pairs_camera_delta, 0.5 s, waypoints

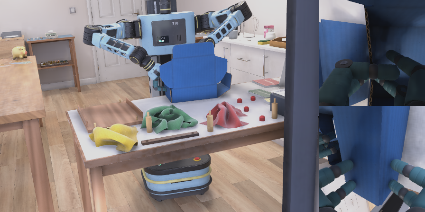R 56 -103 1852, 71 63 31, -68 73 8, 51, tips 19 -34 117, 19 34 117, -19 34 117, -19 -34 117. L 258 -84 1859, 11 99 3, -98 12 -14, 0, tips 18 30 131, 19 21 88, -19 -7 128, -19 7 128. Base. Camera 491, -7 -96 -28

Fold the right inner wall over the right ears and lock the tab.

R: position x=+2 y=+2 z=-2 rotation rx=-1.6 ry=+0.4 rz=+2.7 grip=-1 thumb thumb_x=+0 thumb_y=+0 thumb_z=+0 index index_x=+0 index_y=-1 index_z=+0 middle middle_x=+0 middle_y=-1 middle_z=-1 ring ring_x=+0 ring_y=+10 ring_z=-8 | L: position x=+1 y=+3 z=+0 rotation rx=+0.0 ry=+0.0 rz=+0.0 thumb thumb_x=+0 thumb_y=+0 thumb_z=+0 index index_x=+0 index_y=-1 index_z=+2 middle middle_x=+0 middle_y=+10 middle_z=-4 ring ring_x=+0 ring_y=-9 ring_z=-4
